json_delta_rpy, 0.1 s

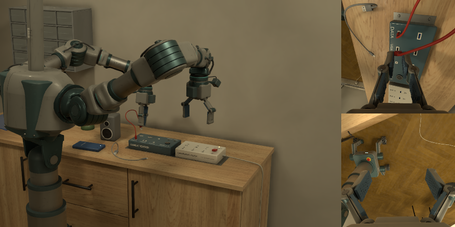R 379 -397 272, 0 0 -100, 0 -100 0, 96. L 557 68 121, -18 -5 -98, 93 32 -18, 14. Base. Camera -878 -1435 785, 70 65 -29, 68 -73 0

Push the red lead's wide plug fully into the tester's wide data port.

{"left": {"position": {"x": 3.3, "y": 3.7, "z": -0.5}, "rotation": {"roll": 1.5, "pitch": 1.1, "yaw": 6.3}, "grip": 0.00}}
